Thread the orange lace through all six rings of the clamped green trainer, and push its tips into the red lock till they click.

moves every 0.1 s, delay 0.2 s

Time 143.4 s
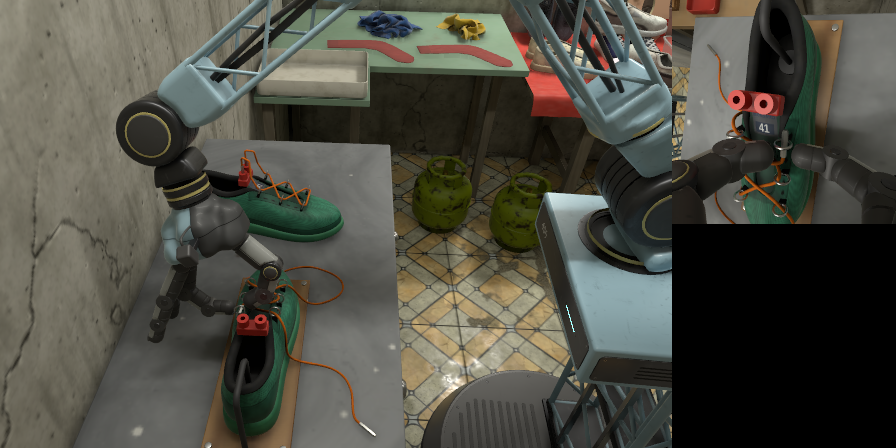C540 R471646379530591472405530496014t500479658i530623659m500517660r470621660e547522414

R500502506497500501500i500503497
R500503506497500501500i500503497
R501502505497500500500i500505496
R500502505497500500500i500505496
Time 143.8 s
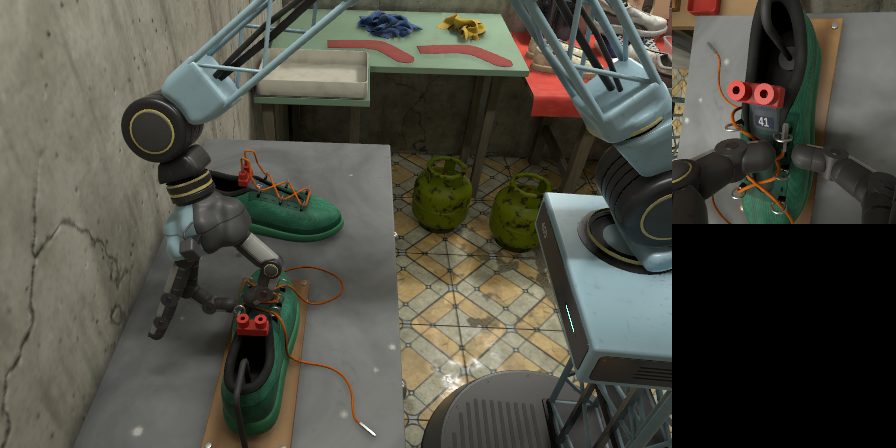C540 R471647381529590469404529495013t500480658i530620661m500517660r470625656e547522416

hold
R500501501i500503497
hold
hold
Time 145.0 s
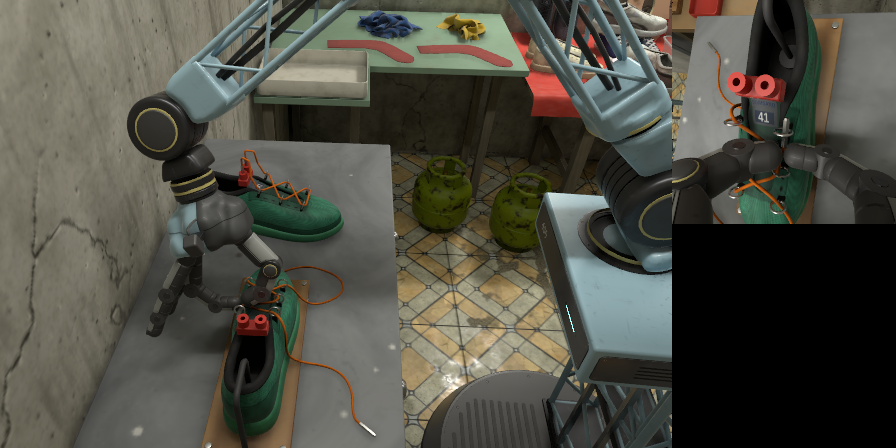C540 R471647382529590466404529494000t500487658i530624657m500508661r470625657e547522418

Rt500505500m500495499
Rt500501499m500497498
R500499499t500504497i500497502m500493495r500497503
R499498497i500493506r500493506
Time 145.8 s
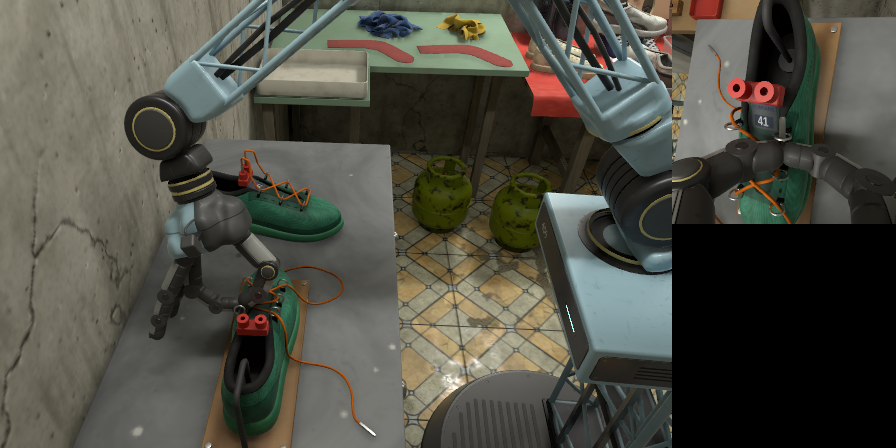C540 R471646381529590466404529494000t500488659i530617663m500507662r470618663e547522417

Ri500494504r500497502
Ri500496503r500500499
Rr500501499
Rt500499498i500503498m500499497r500504497
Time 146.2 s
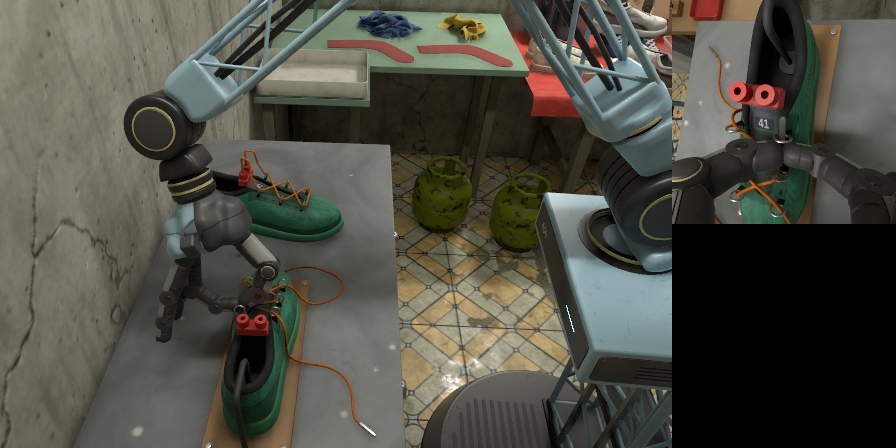C540 R471646381529590466404529494000t500488659i530609669m500507662r470613666e547522417

Rt500491500i500511492m500509498r500508494
Rt500487499i500514490m500516498r500509493
Rt500487500i500512490m500516500r500507494
hold
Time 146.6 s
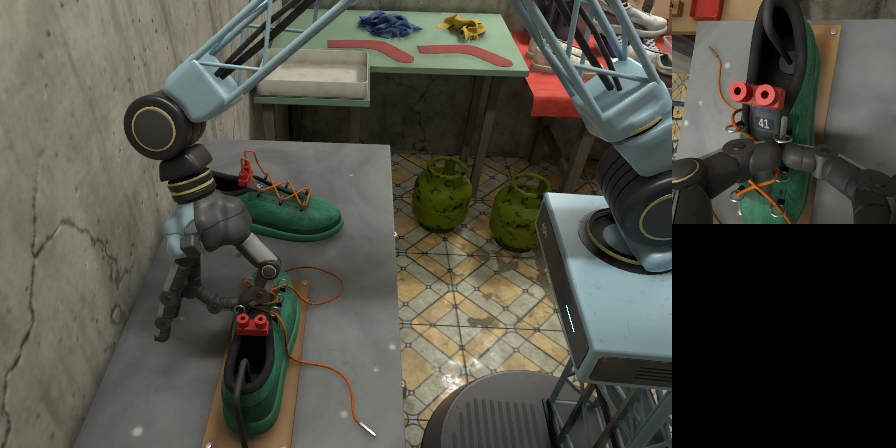C540 R471646381529590466404529494009t500482658i530618662m500514660r470621660e547522417

Rt500496500i500504496m500504500
hold
Ri500505496
Ri500505496
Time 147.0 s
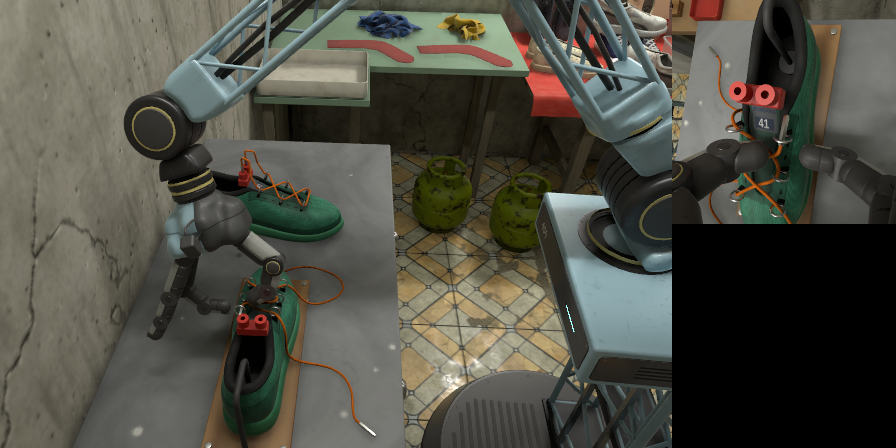C540 R471646381529590466404529494027t500474658i530621660m500524660r470624657e547522417

R500500499i500503497
R500499496502500500500
R500498492504500499500
R500498490505500499500i500503497
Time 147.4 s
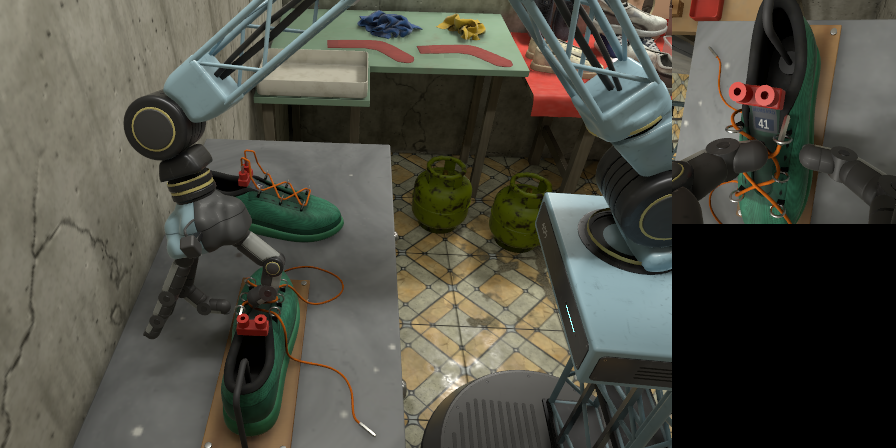C540 R471646380529590467404529494027t500474658i530623659m500524660r470624657e547522416

R499499490504500500500
R499499490504500500500
R500499491504500500500
R500499494503500500500
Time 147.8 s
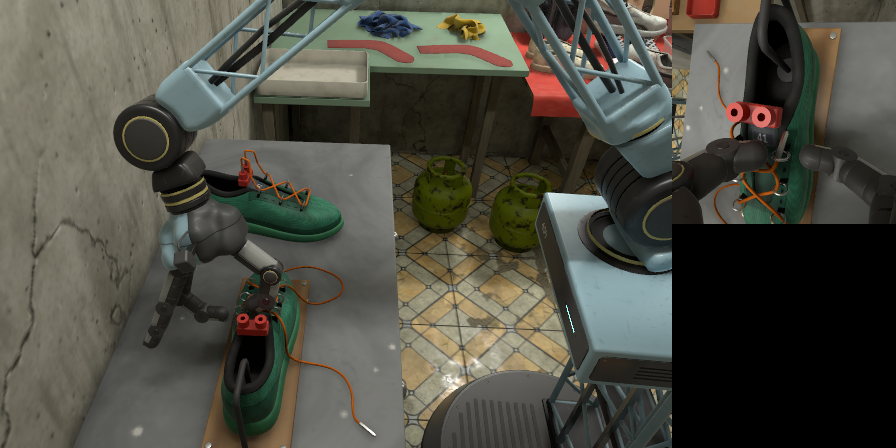C540 R471645376530592473405530496027t500474658i530622660m500524660r470624657e547522412

R500499498
hold
hold
R500501500502496500500t500502500i500503497m500498500
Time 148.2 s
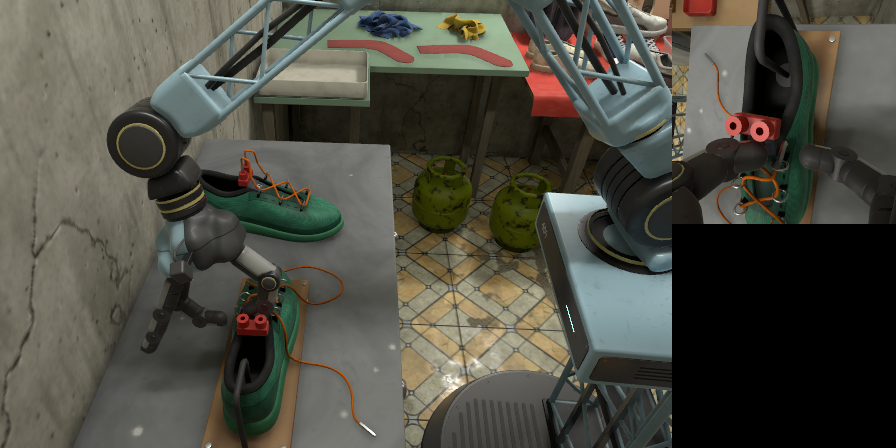C540 R471645374530592476405530497027t500474658i530622660m500524660r470624657e547522410

R500501500505492500500t500505500m500495500
R500501498506491500500t500505500
R501501499506491500500t500504500m500495500
R501500500t500503500m500495500
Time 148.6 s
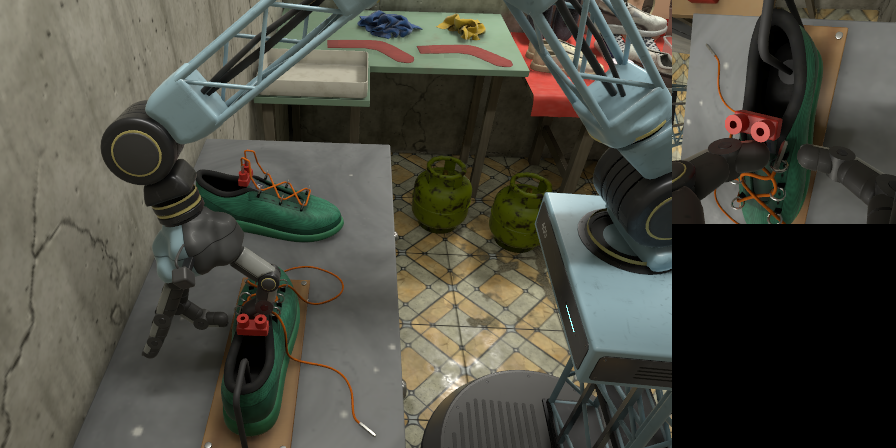C540 R471646374532593484405530490020t500477658i530621660m500520660r470624657e546523407

Rt500503500m500495500
Rt500504499m500495500
Rt500504499m500495500
Rt500504500m500495500
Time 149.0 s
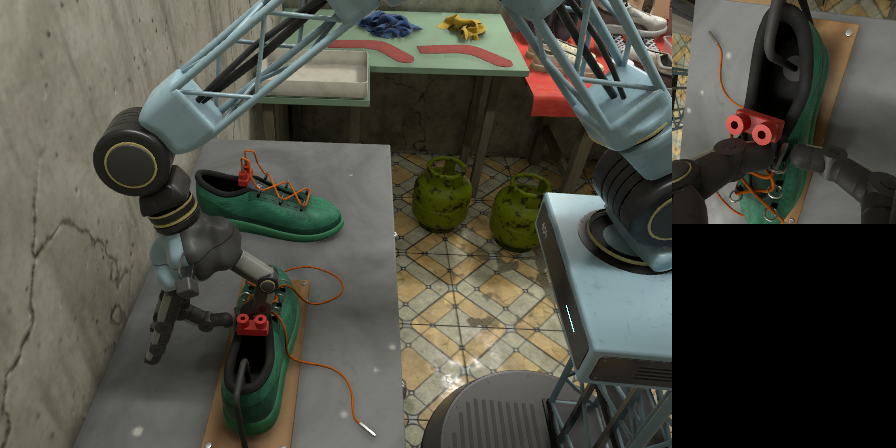C540 R471646374532594488406531487011t500480658i530621660m500515660r470624657e546523406

Rt500504500m500495500
Rt500504500m500495500
Rt500505500
Rt500505500
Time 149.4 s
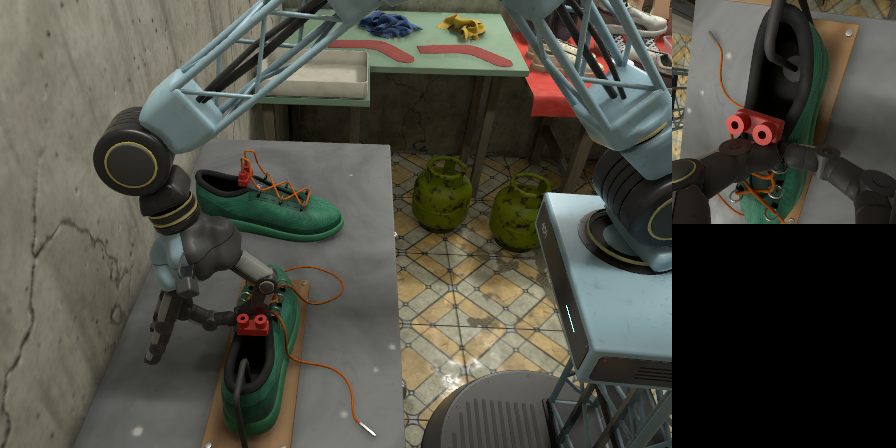C540 R471646374532594488406531487002t500484658i530621660m500509660r470624657e546523406

Rt500503498i500502498m500495497r500498502
Rt500505496i500499501m500490493r500493506
R499501500499500500500t500508493i500495504m500484489
R499499501495503500500t500510493i500493505m500483488r500492506
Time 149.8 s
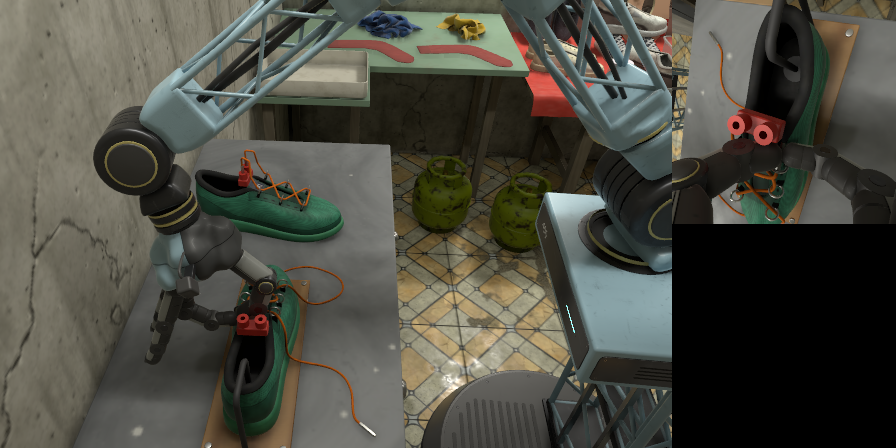C540 R471645374532594488406531487000t500486658i530620661m500507660r470622659e546523406

R498497502490507500500t500509494i500492506m500485490r500492506
R499496503487509500500t500507496i500492506m500487492r500492506
R500496501486509500500t500508495i500492505m500486491r500492505
R500494501485507502500t500509494i500494504m500484489r500492505
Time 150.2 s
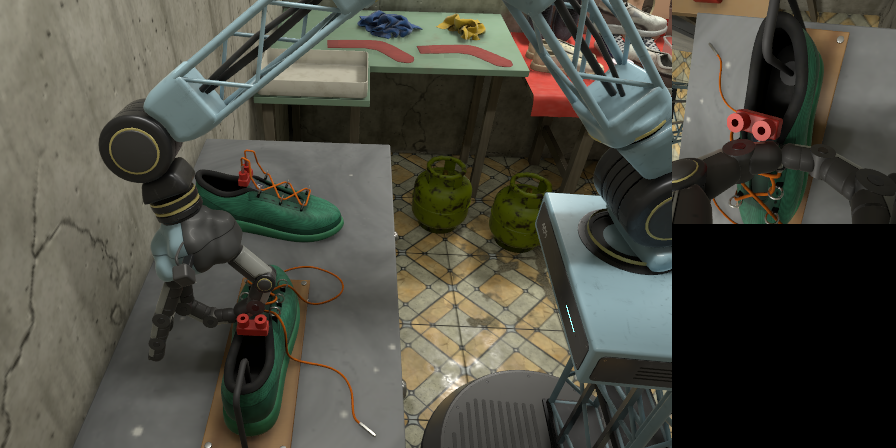C540 R470645374531592474405529491000t500486657i530612667m500506659r470612667e546522412

R499493501483504504500r500492505
R499491501483504507500i500496502r500492505
R498490500485505510500i500497501
R498486499488507511500
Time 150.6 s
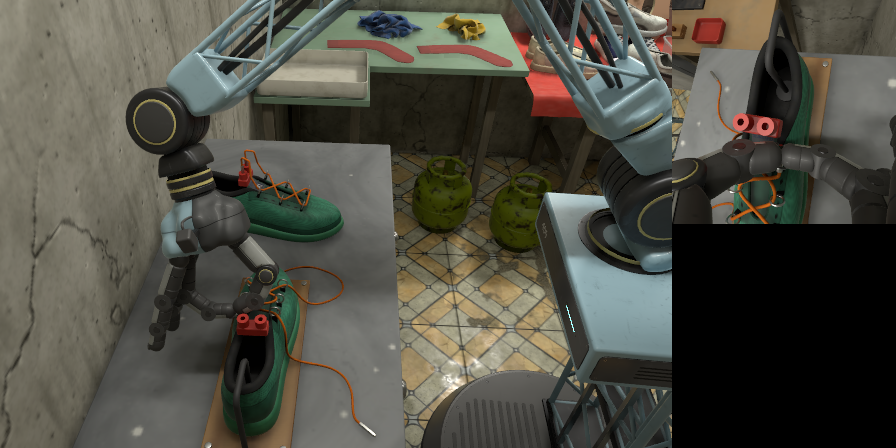C540 R470642374523584451403522492000t500486657i530605672m500506659r470603673e549520422

R496482498490508512500i500496502r500499500
R495482498493508511500t500510493i500494503
R494483496496507509500r500499500
R492480489498506505500i500496502r500497501
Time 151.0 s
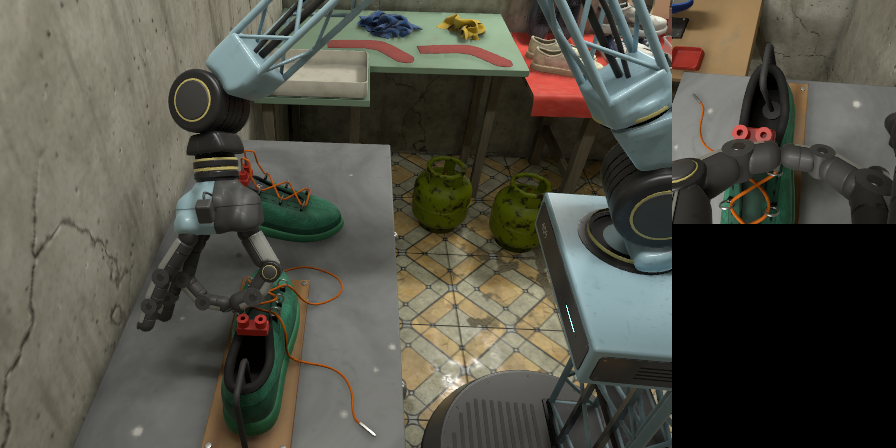C540 R468636372503578438400505501000t500486658i530600674m500506659r470599675e558514428

R490476483499506502500t500507495i500496501m500489492r500496502
R484469480500513501500t500504497m500494496r500496502
R479464480500521500500i500498501r500497501
R477466485500528500500t500505497m500493496
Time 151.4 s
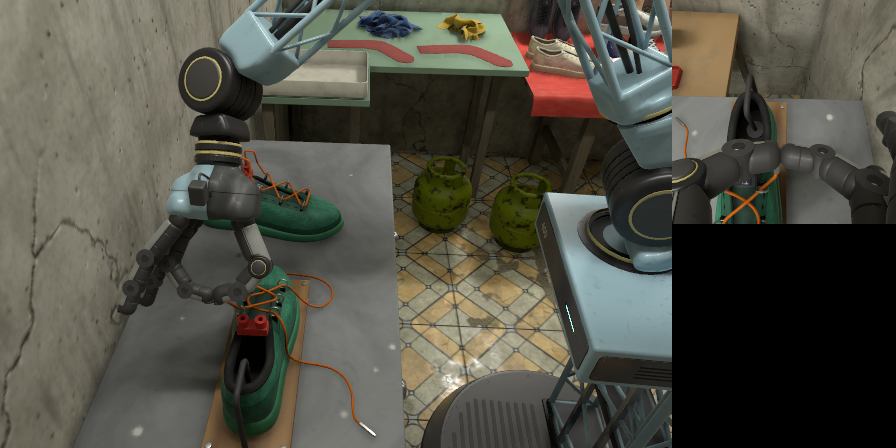C540 R463626366491577437401500514000t500486658i530594676m500506659r470596676e565510425

R477473491500532501500t500506496m500491494
R481479496500532501500t500507495m500489493r500501500
R485484498500531501500t500509495m500487492
R488489498501526500500t500510494m500486490
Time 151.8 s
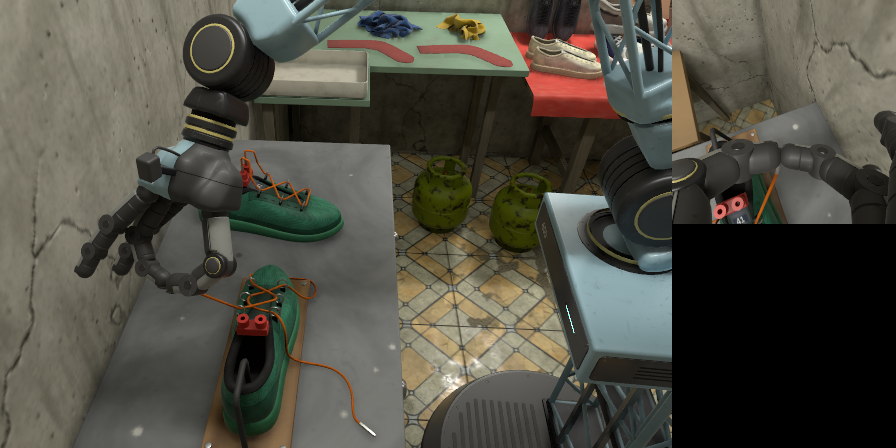C540 R453613361465577447417500556000t500486658i530594677m500506659r470594677e576504417

R493494497501521500500m500484489
R495497497502518500500
R496497497502517499500e507498484
R495502496503514497500e501501483
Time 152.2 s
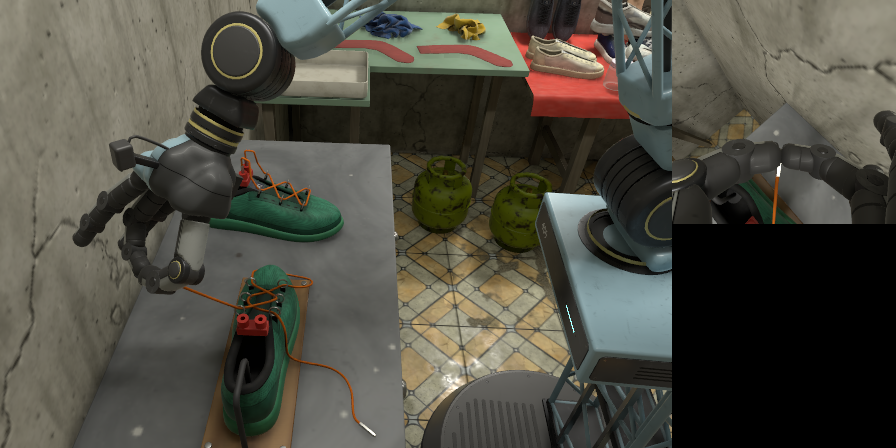C540 R448610361449578462440500580000t500486657i530594677m500506659r470595677e582501409

R495511496506511494500e492505478
R495518495509509492500t500508495m500487491r500499500e487508475
R495522496510509491500t500509494m500485490e482511473
R497530498513506486500t500510494m500484489e472517469
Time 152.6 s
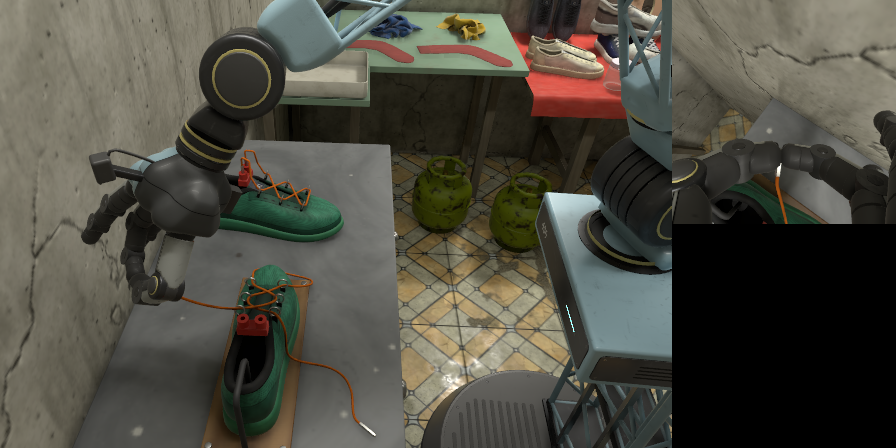C540 R446613359450584478456498590000t500486657i530594677m500506659r470594677e580503401

R498538499516503481500e462525466
R497540498516502478500e455532468
R498538499515501477500e450537477
R499541500512500481500e453536483
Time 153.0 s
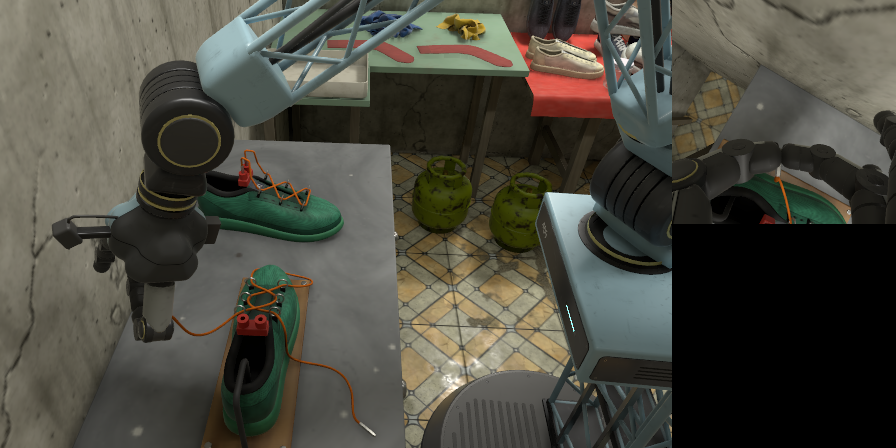C540 R445628359473596499460490591000t500486657i530594677m500506659r470594677e565513388

R499546501509500486500e461534485
R500550499505500493500t500509495m500486491
R500549499t500505497i500499500m500491494r500499500
R500532500500500500500t500504498m500493496
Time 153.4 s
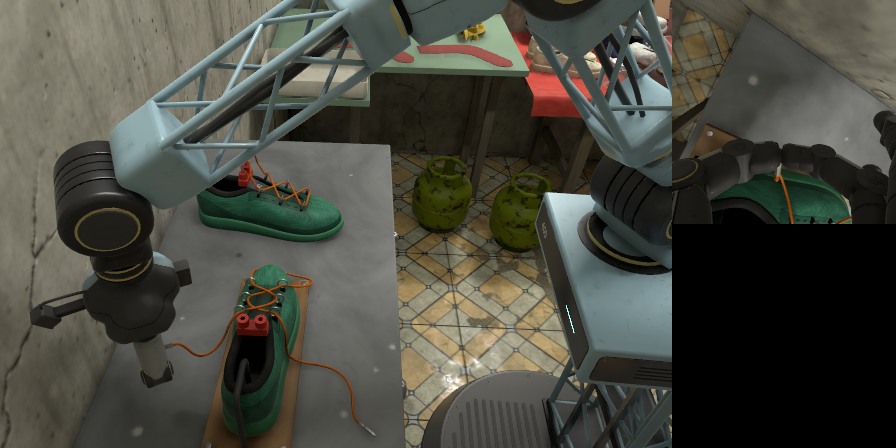C540 R445648359494599513458486589000t500486657i530594677m500506659r470594677e548527381

Rt500505497i500500499m500491494r500501500
R501500500i500501500m500492495r500501500
Rt500504498m500494496
Ri500501500
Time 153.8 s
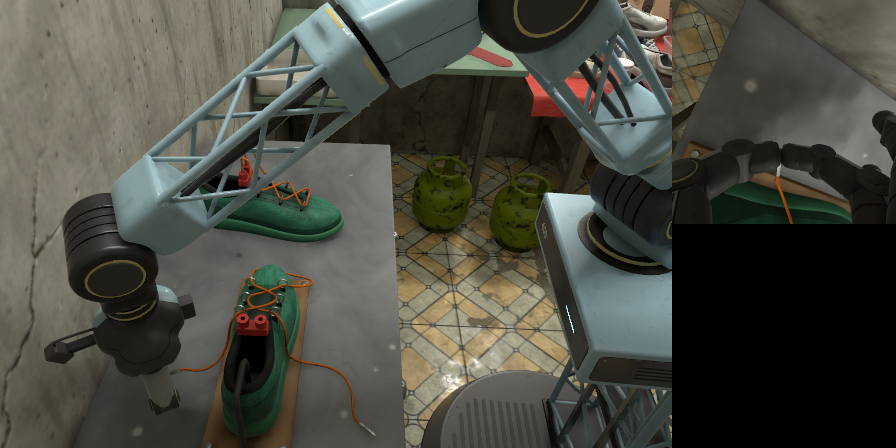C540 R445656359494599513458486589000t500486657i530593677m500506659r470594677e545530380

R500502500
R500515500
R499530500
R499533499
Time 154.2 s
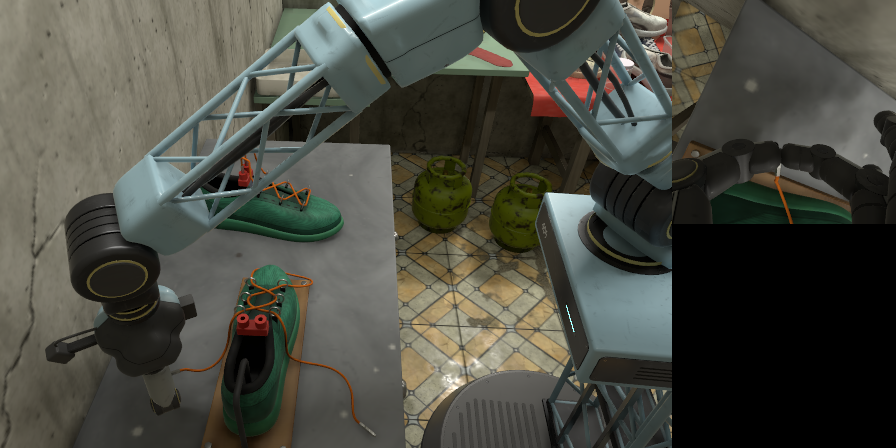C540 R445659359494599513458486589000t500486657i530594677m500506659r470594677e544531379

R499525499
R500513500
hold
hold
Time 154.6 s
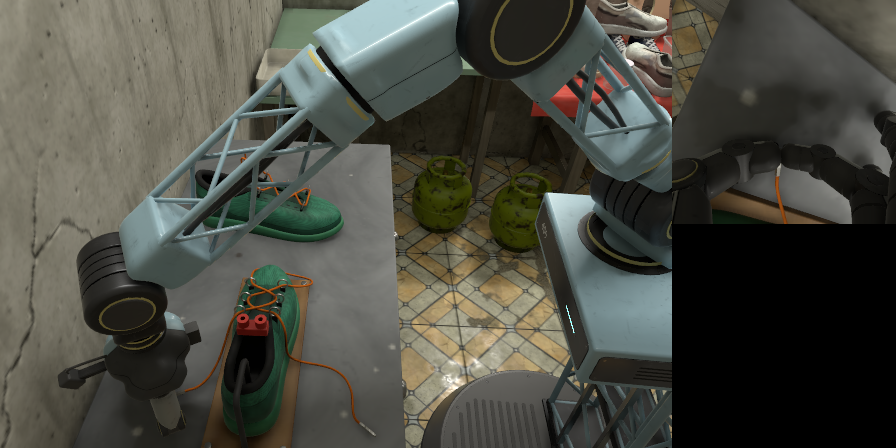C540 R445670358494599513458486589000t500486657i530594677m500506659r470594677e540536377

R500500500t500505497m500492495r500501500
Rt500503498m500495497r500500499
Rt500501500m500498499r500499500
R501500501t500499500m500501500r500499500
hold
